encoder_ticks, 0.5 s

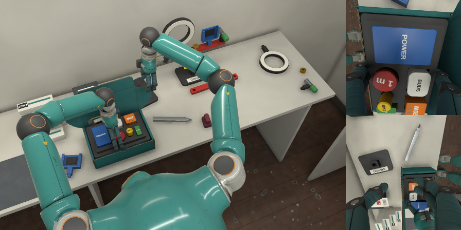R joints 100 51 -60 71 96 -101 -136, 570 -167 242, -1 11 -99, -100 1 1, 54, tips 0 -41 145, 12 31 147, -12 30 147. L joints 118 34 -107 85 -67 64 66, 494 20 94, 1 0 -100, 100 -1 1, 126, tips 0 71 147, 12 -74 146, -12 -74 146. Torso joints 463. Base. Camera -327 101 1307, 54 -23 -81, -39 -92 0
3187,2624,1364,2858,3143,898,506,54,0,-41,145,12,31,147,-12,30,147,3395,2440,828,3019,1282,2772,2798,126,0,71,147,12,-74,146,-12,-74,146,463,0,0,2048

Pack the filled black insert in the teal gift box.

3187,2624,1364,2858,3143,898,506,32,0,-25,144,12,19,145,-12,18,145,3382,2431,824,3012,1273,2761,2798,113,0,41,152,12,-50,153,-12,-52,151,463,0,0,2048
